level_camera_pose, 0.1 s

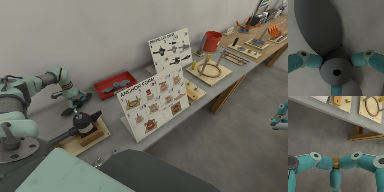R 429 353 224, 2 78 62, 93 -24 27, 11, tips 0 -13 132, 12 7 133, -12 6 132. L -439 666 533, 0 100 0, -90 0 43, 47, tips 0 33 138, 27 -15 134, -26 -14 133. Base. Head 25 48. Camera 697, 0 75 67, 100 0 0
R607588306502578562593476527011t500500500i500500500m500500500 L390667383500600500410500543047t500500500i500500500m500500500 B500500500 E500500

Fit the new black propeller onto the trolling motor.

R607588306502578562593475527000t500503499i494497496m506498496 L391654383500600500410500543032t500489496i486507494m513507494
